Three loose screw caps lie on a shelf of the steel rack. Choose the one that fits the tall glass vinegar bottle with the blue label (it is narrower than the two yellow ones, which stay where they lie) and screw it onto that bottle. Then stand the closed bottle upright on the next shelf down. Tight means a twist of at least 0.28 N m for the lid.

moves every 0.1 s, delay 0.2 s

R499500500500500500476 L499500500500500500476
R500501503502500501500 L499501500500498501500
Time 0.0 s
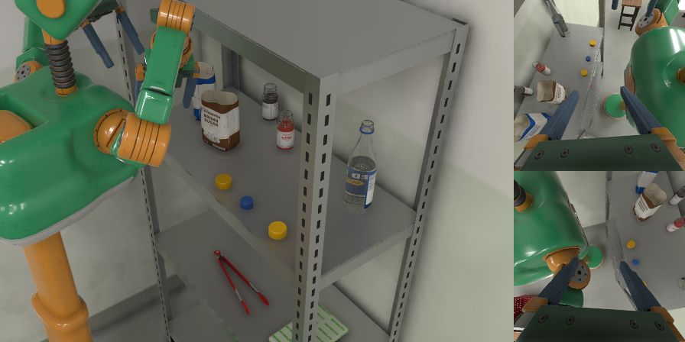C537 R448642491476590538594511532080e451624434 L423642541547580462440497420080e363627587

R501503508504501502500 L498501500499496502500
R504508516509502503500 L498503500498491504500
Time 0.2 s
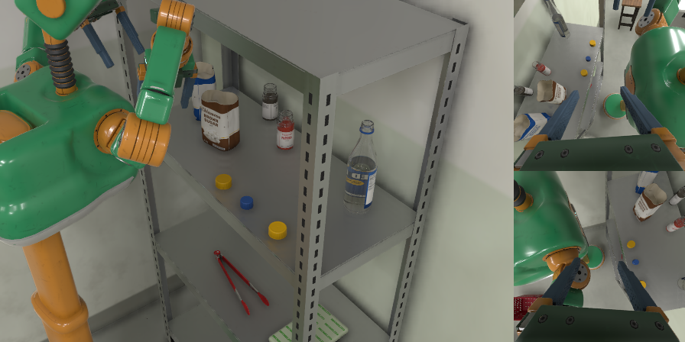C537 R448642492476589539594511532056e451624433 L423643541547580463441497420059e363627586

R508512527515504506500 L497505500497486506500
R512517534520503507500 L497506500495481509500
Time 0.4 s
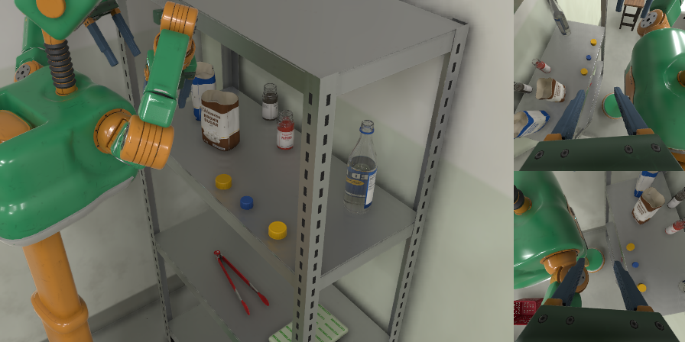C537 R449644495474586544594512532056e453627433 L422643541546581464445494416056e362626586

R515521537522501505500e524543494 L497507500494478510500
R516527535521495501500e512536494 L496508501495476511500
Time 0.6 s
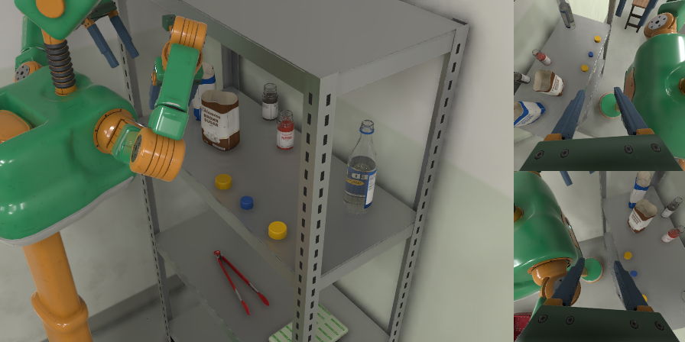C537 R451647502471577556594513531056e459634431 L422644541546583467458488410056e362625585

R515533526517487493500e503523495 L495508502495476511500
R518538517514487488500e496511496 L493509502495475511500
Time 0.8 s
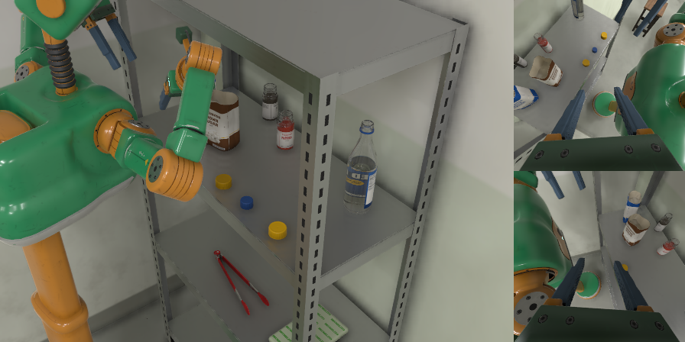C537 R455653510467567566593511536056e462642430 L421646541545585472476482405056e361624584

R524541510511493489500 L493510503494474511500
R530541504509501493500 L493511503494474510500
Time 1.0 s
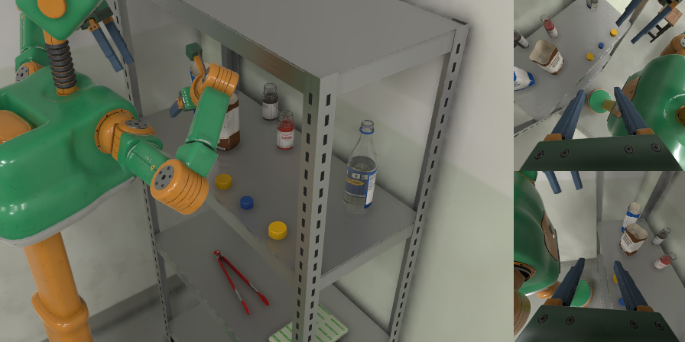C537 R459661514464562570589499546056e462645430 L420648542542588477495477403056e361622583

R536540500508510498500 L493512504495474510500
R537541497507517502500 L493512504496474509500
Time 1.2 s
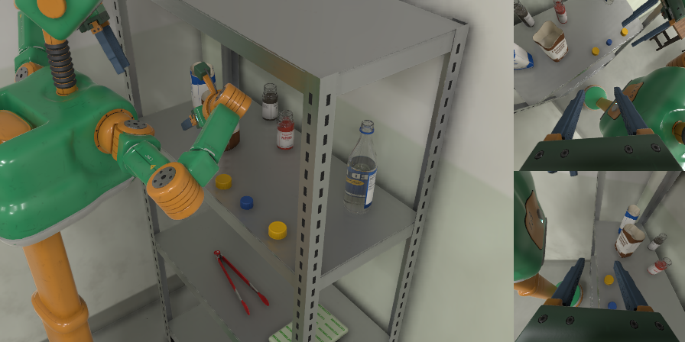C537 R466670516466558574588492546056e460646429 L419650542539590480516472405056e360621582

R534543494506522504500 L493512505496473509500
R529545490504525504500 L493513506495473509500
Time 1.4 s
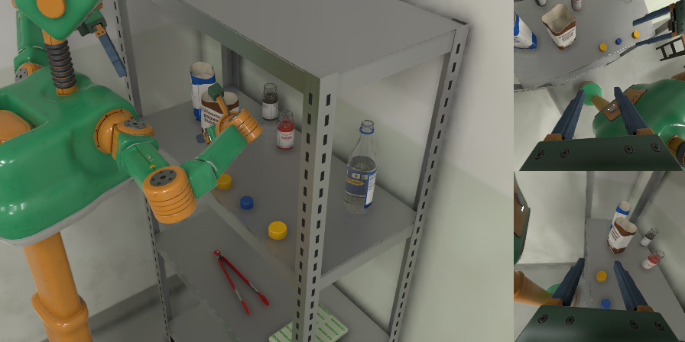C537 R474679515474553581593492536056e458647427 L418653543536592485536471411056e360620581

R522547486502527503500 L492514507495473509500
R516547484500527503500 L492514507496474508500e496495495
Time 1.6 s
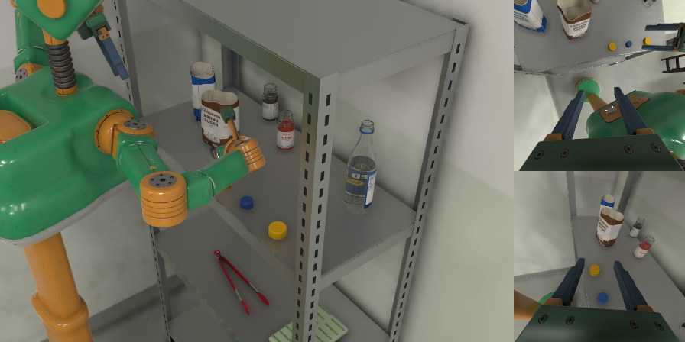C537 R481688514486548587598494519056e455648426 L417656545532594488555471421056e359619580

R510543483499525503500 L492513507497477507500
R505534485498520503500 L493510506498482505500
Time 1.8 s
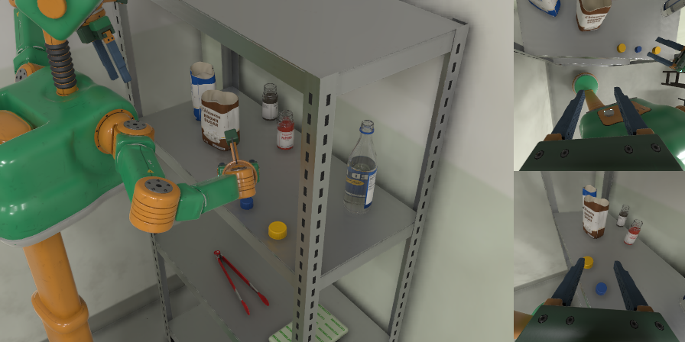C537 R485699511503547588600497499056e451650424 L416659546528595491571473435056e358618579

R502522490498514502500 L495507504499488503500
R501513494498508501500 L497504503500493502500
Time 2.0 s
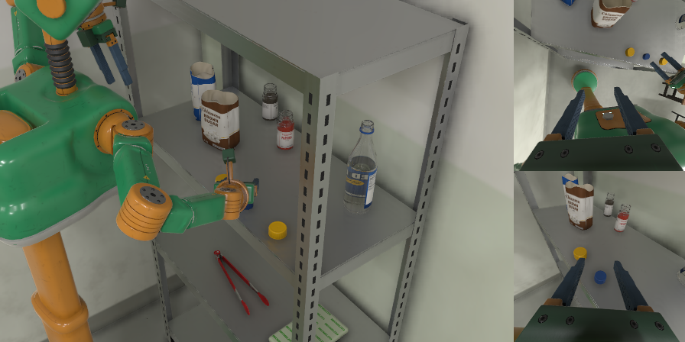C537 R486706507515547587599499483056e447652423 L414661547526596493580475446056e358618579

R500506497
L499500501500499500500
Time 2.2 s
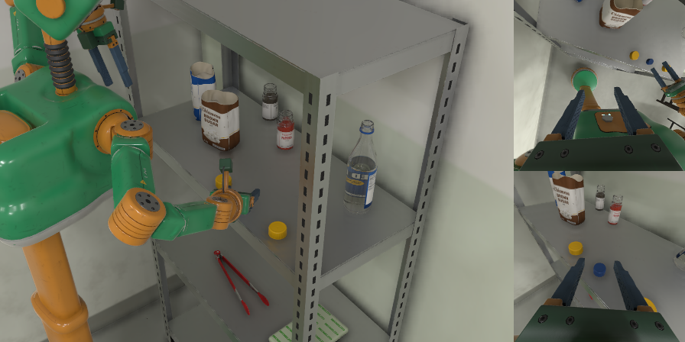C537 R486709506521548585597500477056e445654423 L414662548524597494584476451056e358618579

R499501500 L499500500
hold
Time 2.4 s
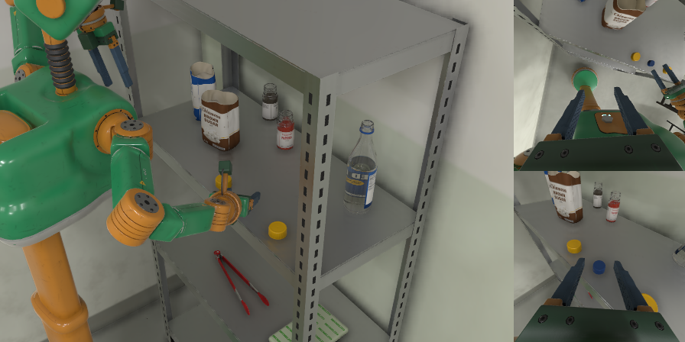C537 R487709505521548585597500476056e445653423 L414662548524597494584476452056e358618579

hold
hold
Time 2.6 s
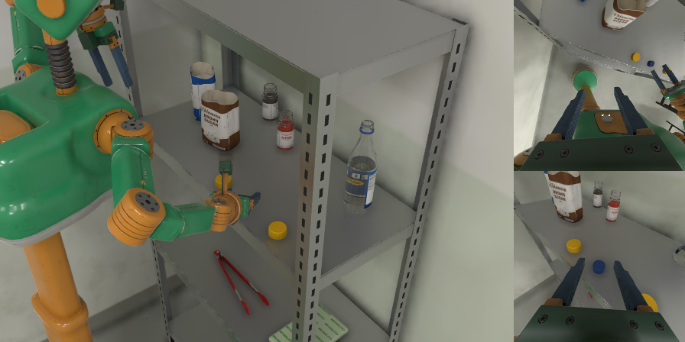C537 R487710505521549585597500476056e445653423 L414662548524597494584476452056e358617579

hold
hold
R498499501 L498501501
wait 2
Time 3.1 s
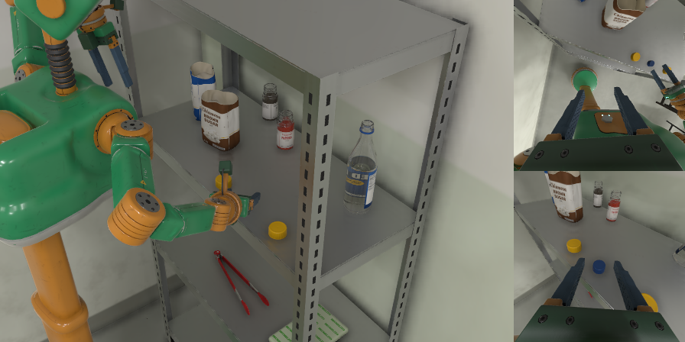C537 R486710506521549585597500476056e446653423 L414662548524597494584476452056e358618579

hold
R499505503
R500510507
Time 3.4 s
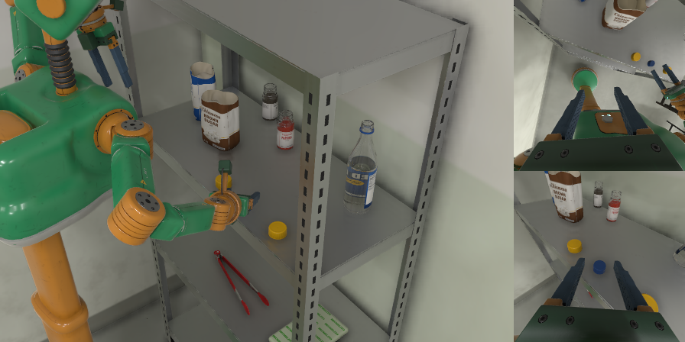C537 R486709506521549585597500476056e445653423 L413663548524597494584476452056e358618579

R502514511
R503517512
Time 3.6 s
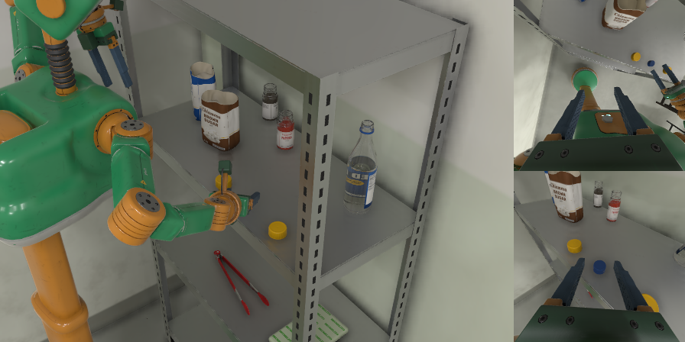C537 R486711506521549585597500476056e447655423 L413662548524597494584476452056e358618579

R502515510
R500510507
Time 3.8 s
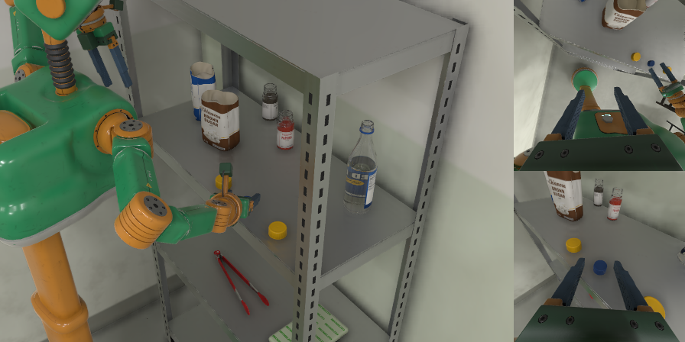C537 R487714509521548585597500476056e451658424 L413662548524597494584476452056e358618579

R499504503
hold
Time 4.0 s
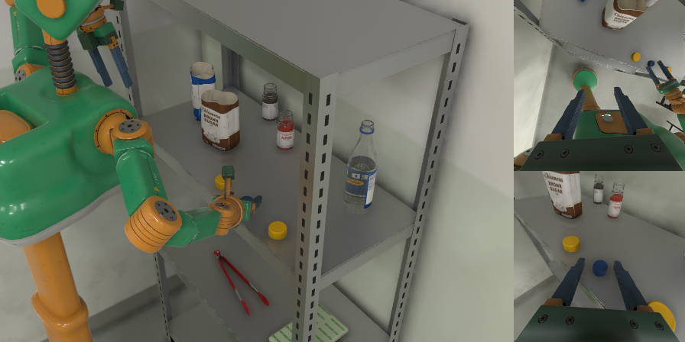C537 R488717511520548585597500477056e452660425 L414663548524597494584476452056e358618579

hold
R499500500499500500460
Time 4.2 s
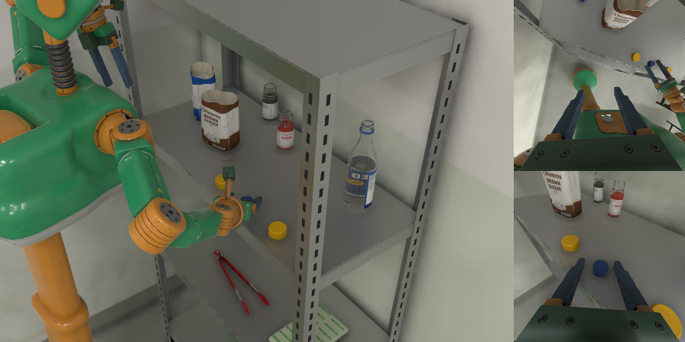C537 R488718512521549585597500476056e453660425 L414663548524597494584476452056e358618579

R499500500499500500460
R499500501500500500460
